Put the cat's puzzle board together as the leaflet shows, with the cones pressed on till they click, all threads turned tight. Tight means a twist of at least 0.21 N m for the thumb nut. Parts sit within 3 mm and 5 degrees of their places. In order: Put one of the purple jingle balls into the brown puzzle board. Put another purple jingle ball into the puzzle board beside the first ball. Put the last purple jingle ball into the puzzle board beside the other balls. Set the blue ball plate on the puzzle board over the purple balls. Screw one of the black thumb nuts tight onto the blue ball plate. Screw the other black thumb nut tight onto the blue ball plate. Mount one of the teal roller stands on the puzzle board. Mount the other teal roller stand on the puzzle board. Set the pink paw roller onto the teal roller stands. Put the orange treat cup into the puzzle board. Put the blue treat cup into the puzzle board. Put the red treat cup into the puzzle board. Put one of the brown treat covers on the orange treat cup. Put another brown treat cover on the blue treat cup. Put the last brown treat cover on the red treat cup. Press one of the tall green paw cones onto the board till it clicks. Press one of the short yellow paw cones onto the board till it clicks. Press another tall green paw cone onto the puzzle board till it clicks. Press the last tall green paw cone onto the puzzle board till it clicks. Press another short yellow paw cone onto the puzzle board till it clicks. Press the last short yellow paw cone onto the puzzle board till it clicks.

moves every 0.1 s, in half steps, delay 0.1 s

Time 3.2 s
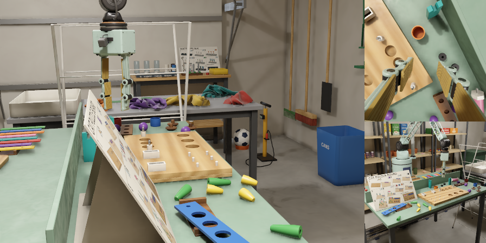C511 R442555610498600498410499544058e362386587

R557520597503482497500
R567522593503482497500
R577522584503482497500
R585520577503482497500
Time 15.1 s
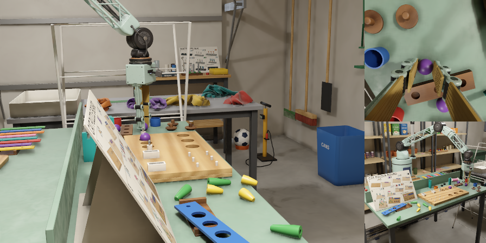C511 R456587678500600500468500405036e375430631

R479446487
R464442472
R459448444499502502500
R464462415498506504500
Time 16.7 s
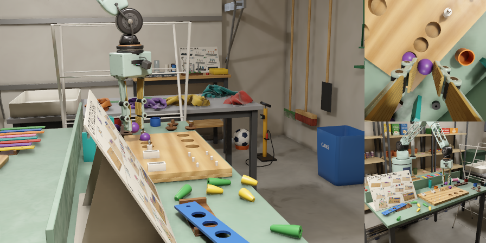C511 R456573607500600501426501433036e376402588

R558534492
R532532502
R512518503
R503506503
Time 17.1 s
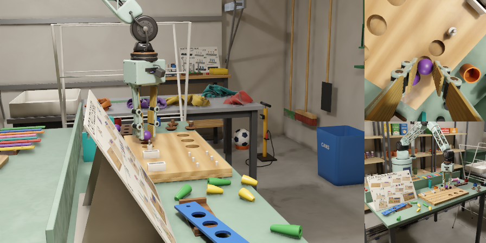C511 R465579604499600500425499434036e383413585

R499500502501500498500
hold
hold
R499506502
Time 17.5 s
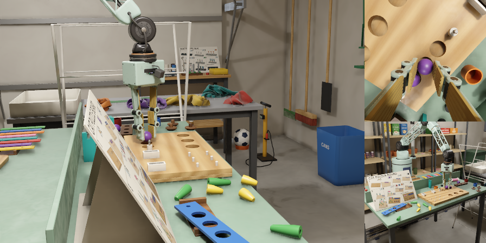C511 R465580604500600500425500434036e383412586

R499514502
R499518502
R499516502
R499510502
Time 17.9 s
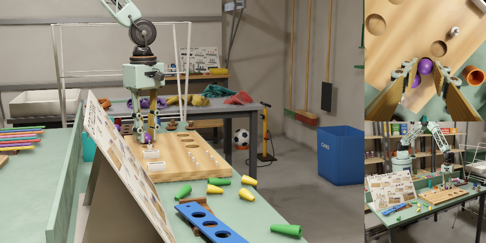C511 R465582605500600500425500434036e384414586

hold
R500500500
hold
R500500500499500502511
hold
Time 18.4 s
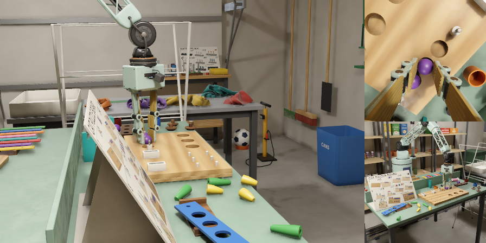C511 R465583605500600500425500434036e384415586

R500500500500500500500
hold
hold
hold
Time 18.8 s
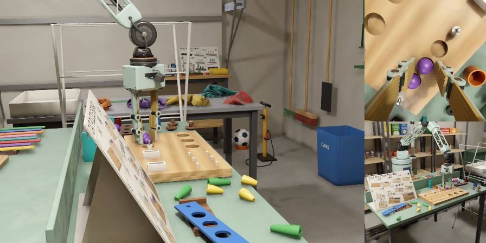C511 R465583605500600500425500434047e384415586

R500486500
R499470502500500500511
R494448510500494500500
R487434521500488500500
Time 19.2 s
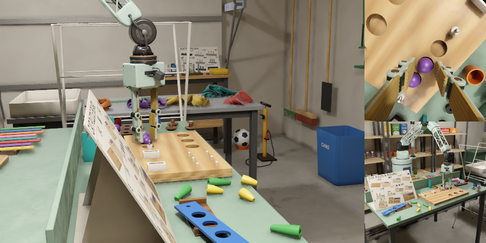C511 R465580605500600500425500434047e383413586

R474426541500478500500
R462430560499470502500
R453448576499466502500
R449462585499466502500
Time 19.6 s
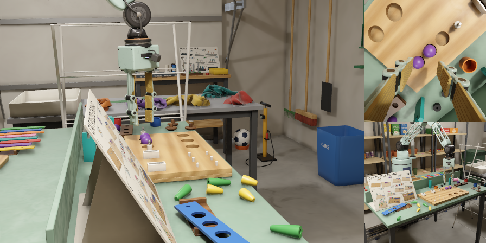C511 R460566613501600500436501423058e375402590

R446480588499464502500
R444488592501462503500
R442496591501462503500
R442498591501464503500
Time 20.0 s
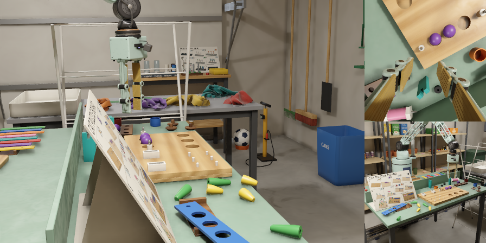C511 R450560631501600500459500409058e367396601

R444500592501462503500
R445504590501460503500
R443512589501464503500
R444518587502470501500
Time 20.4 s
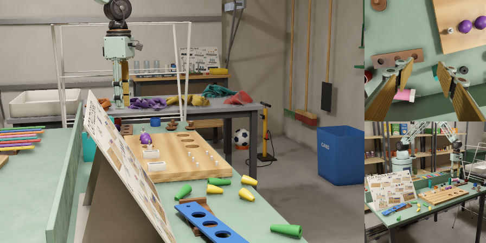C511 R438560651500600499486499401058e361395613

R449532581502472501500
R459542567502474501500
R477544540504484502500
R489536515
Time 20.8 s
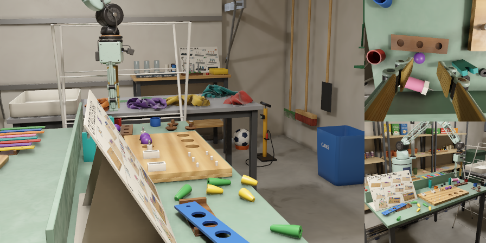C511 R428566668501600499507499400058e357399625

R497520501504500502500
hold
hold
hold
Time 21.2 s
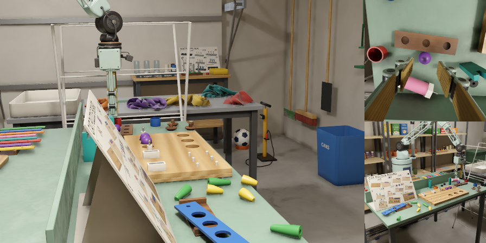C511 R427572670500600500510500401058e358401627

R502510501500500500494
R502520501
R501536503
R499548502
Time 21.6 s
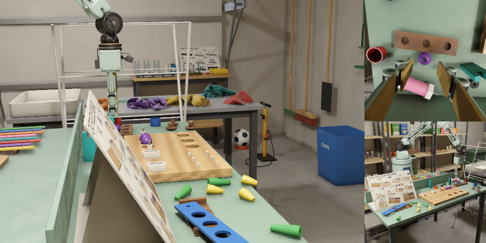C511 R427573670500600500510500401056e359403627

R499552502
R500548500
R500536500
R500526500
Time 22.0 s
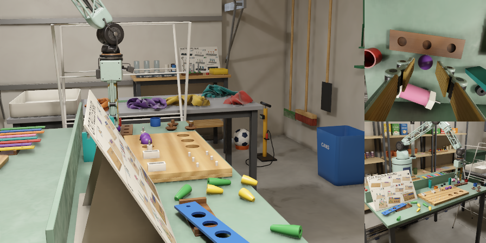C511 R427584671499600500510500401052e363410630

hold
R500504500
hold
R498500499500500500460
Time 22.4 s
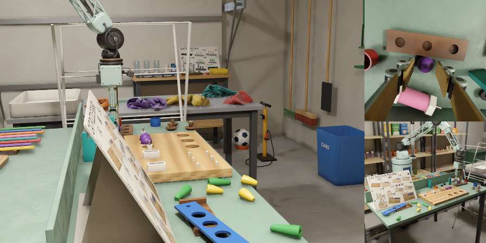C511 R427587671500600500510500401052e364412630

R500500500500500500460
R500500500500500500460
R500500500500500500460
R500500500500500500490
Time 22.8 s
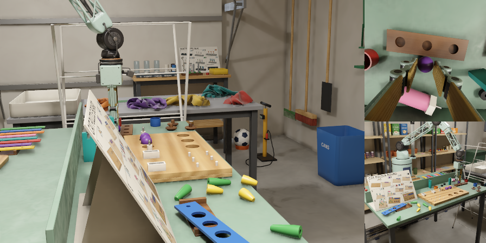C511 R427587671500600500510500401037e364412630

R500500500500500500490
R500500500500500500490
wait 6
R500486500
R500466500
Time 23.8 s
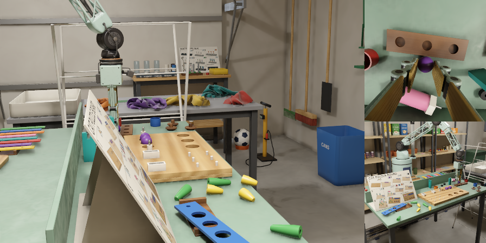C511 R427587671500600500510500401036e364411630

R502440496
R507428488500502500500
R523430462499508502500
R536448435499518502500
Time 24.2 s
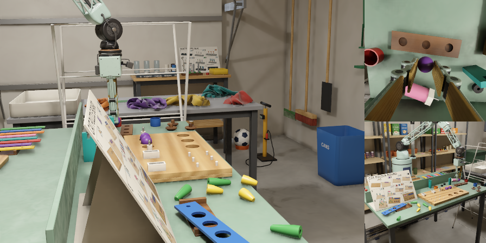C511 R428576670501600500510500400036e360404627

R549470414501534503500
R552486407499550502500
R555496404497552501500
R555500406497548501500
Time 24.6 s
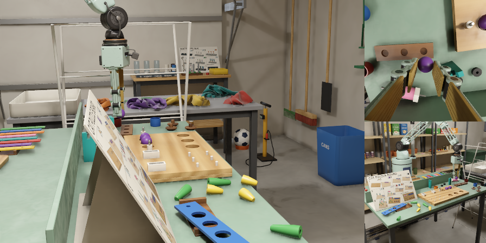C511 R436568653500600501486501401036e363399615

R553500405498546499500
R552500402498546499500
R553502405497546497500
R553502405496544498500
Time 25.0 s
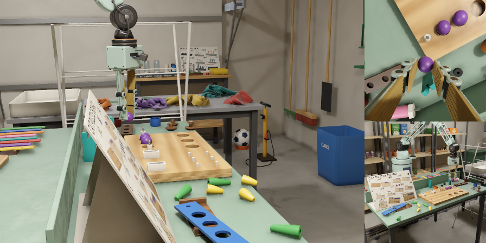C511 R447568633499600501452501412036e370400602

R553500405496546498500
R553502405498548499500
R552506407498554499500
R551512409499554497500
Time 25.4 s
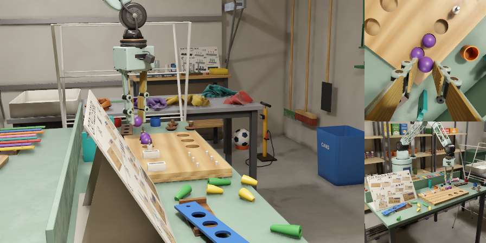C511 R457568612499600501425500434036e375403590

R545528419497536497500
R536544435
R522550464
R508540486
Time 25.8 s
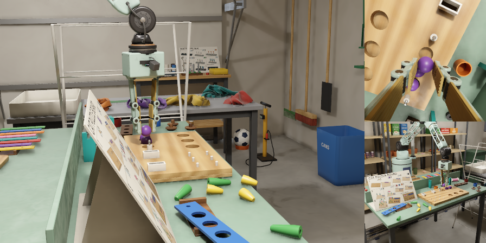C511 R466574595499600501410499456036e382409579

R500520500
R498508504
R499500502500500500500
hold
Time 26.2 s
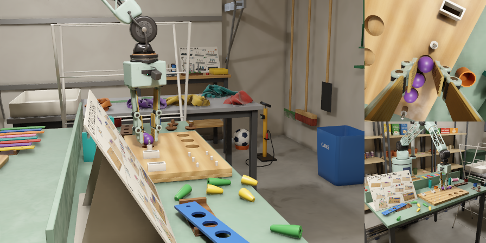C511 R467579593500600500411500455036e384412579

hold
R501506503500498500500
R500514504
R498520504
